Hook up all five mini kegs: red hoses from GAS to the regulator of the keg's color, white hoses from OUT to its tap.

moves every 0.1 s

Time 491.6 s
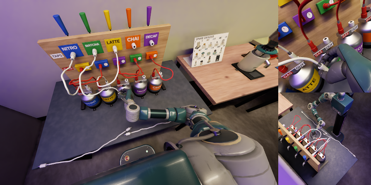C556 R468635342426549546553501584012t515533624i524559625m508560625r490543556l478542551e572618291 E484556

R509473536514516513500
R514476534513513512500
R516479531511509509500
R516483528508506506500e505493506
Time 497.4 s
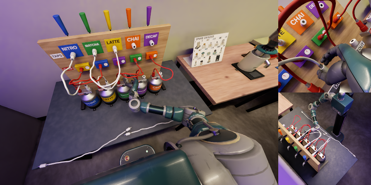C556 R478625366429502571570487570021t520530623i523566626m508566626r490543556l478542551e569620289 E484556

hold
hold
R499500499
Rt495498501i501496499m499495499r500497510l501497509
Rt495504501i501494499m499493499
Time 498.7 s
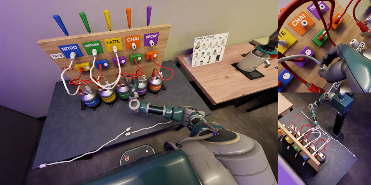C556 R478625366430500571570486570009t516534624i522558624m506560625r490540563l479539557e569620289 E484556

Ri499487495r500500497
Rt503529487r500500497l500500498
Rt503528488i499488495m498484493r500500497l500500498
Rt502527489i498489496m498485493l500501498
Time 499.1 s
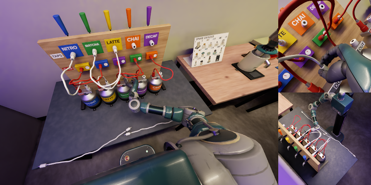C556 R478625366430501571570486570009t516534624i524558625m508560625r490540560l479539555e569620289 E484556

Rt502525490m498485494r500501497l500501498
Rt502524491i498490497m499486494l500501498
Rt501523491
Rt501522492i498491497m499487494r499501499l500501499
R500499499t501521493i498492497m499488495
Rt501520493r499501499l500501499
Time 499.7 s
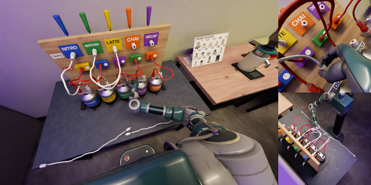C556 R478625366430500571570486570010t516533624i524558625m506559626r490542557l478541551e569620289 E484556

Rt501519493i499493497m500489495r500502499
Rt501519494
Rt501518494
R499499500498500499500t502528489i498488496m498484493r500500501l500500501
R498498502493500496500t505540479i496482492m498479488
R497498502492500494500t505541478m498478488
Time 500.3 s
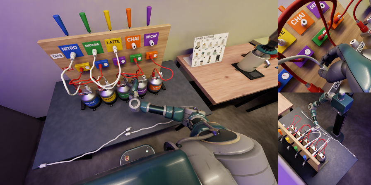C556 R478625366430503571570487570010t516534624i524557625m506559626r490543556l478541551e570620290 E484556

R497500500495500496500r500500499l501500500
R498503499
R497508497i498481491
R497512496
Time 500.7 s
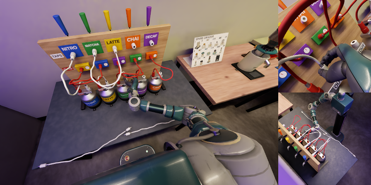C556 R477625367430510571570488571009t517535624i523558625m507559626r490543556l478542551e569620290 E484556

R497514496
R497514497
R497513497
hold
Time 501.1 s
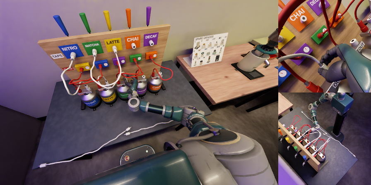C556 R477626367430509571570488570008t519537623i525559625m508561626r490543556l478542551e568620290 E484556

hold
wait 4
R497514496
R497515495
hold
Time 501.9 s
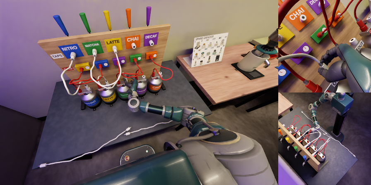C556 R477627367430509571570488570008t519537623i525560625m508562627r490543556l478542551e568621290 E484556

hold
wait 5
R500502499
R501494501e506494504
R501494501
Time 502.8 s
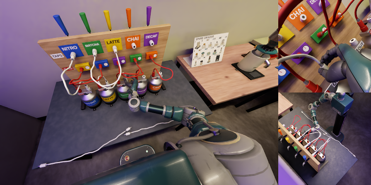C556 R477627367430511570569488571008t517537623i524559625m508561627r490543556l478542551e569620290 E484556

R501495501
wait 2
Rt504538480i496480491
Rt502526489i498489495m498485492r500499502l500500501
Rt500501498i500506499m499503497r500499504l501498505
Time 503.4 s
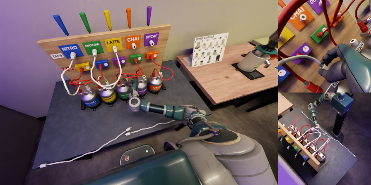C556 R477626367430512570569489571009t516535624i523559625m507560626r490542557l478541552e570619290 E484556

Rt499482501i501515501m500515499r500497507
Rt499480501i501519501m500518500r500498507l501498506
Rt500480501i500515501m500515501r500499505
Rt500492500i500506500m499506500l500500503
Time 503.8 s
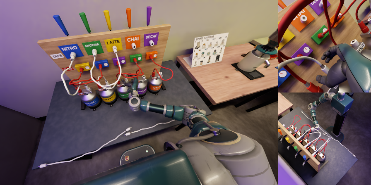C556 R477626367430511570569489571044t515517625i524576626m507575626r490540564l479539558e570619290 E484556

Rt500499500m499504500r500500502
hold
Rm500503500
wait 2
R502500498m500504500
R507499493
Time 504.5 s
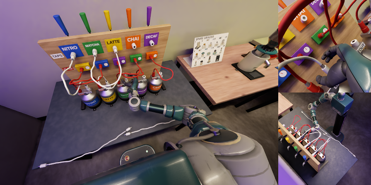C556 R478626367430511570569489571046t515516625i524577626m507577625r490540566l479539559e570619290 E484556

R514498487
R522496482
R527492478501498498500m499500500
R531488477503494493500m500498500
